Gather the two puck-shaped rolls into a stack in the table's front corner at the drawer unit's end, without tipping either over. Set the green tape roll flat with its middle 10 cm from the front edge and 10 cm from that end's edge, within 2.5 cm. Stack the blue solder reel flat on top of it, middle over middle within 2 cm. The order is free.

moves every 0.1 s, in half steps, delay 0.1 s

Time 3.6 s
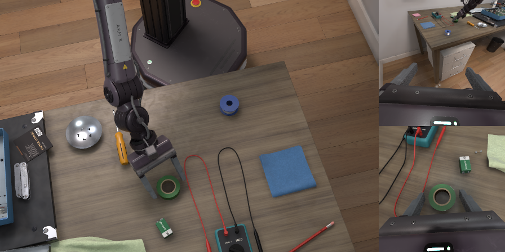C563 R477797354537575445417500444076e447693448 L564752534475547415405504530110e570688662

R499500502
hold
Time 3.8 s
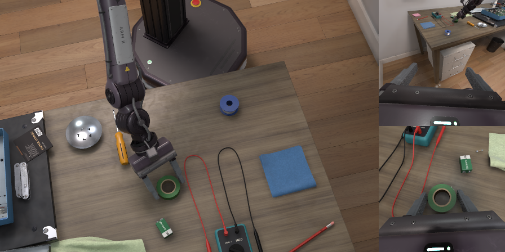C563 R477798354537575445417500444068e448693448 L564752534475547415405504530110e570688662

R500496503500500500460
R500496503500500500460
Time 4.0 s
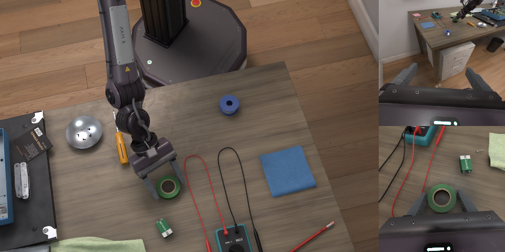C563 R477798354537575445417500444061e448693448 L564752534475547415405504530110e570688662

R499496502500500500490
R498498503500500500490
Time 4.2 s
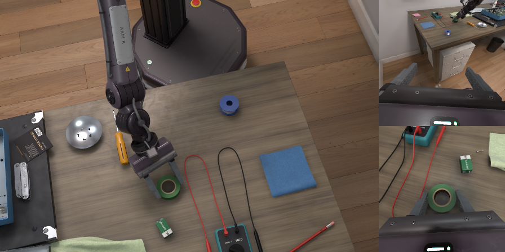C563 R478798354537575445417500444059e448693448 L564752534475547415405504530110e570688662

R499496504500500500490
R500486503
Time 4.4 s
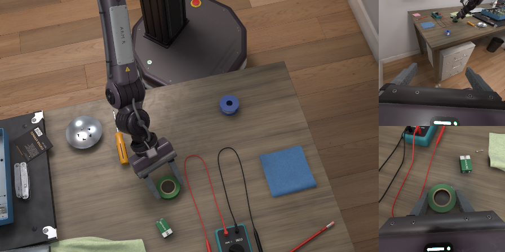C563 R477798354537575445417500444059e448693448 L564752534475547415405504530110e570688662

R499474502
R500470503
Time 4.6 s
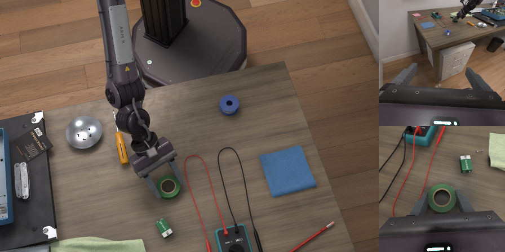C563 R477796354537575445417500444059e446690447 L564752534475547415405504530110e570688662

R499474504
R499484504
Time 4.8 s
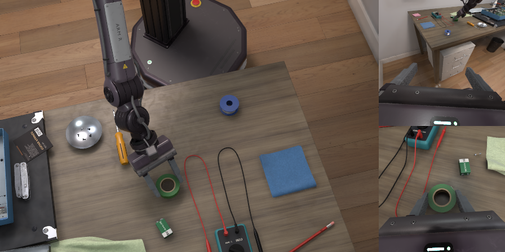C563 R477794354537575445417500444059e445689447 L564752534475547415405504530110e570688662

hold
hold
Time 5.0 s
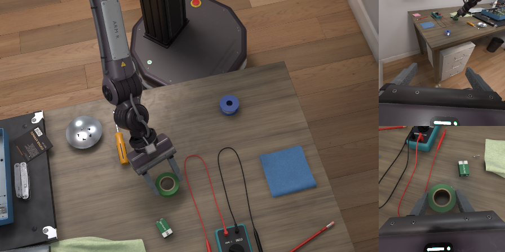C563 R477792354537575445417500444059e443687447 L564752534475547415405504530110e570688662

hold
R510484513
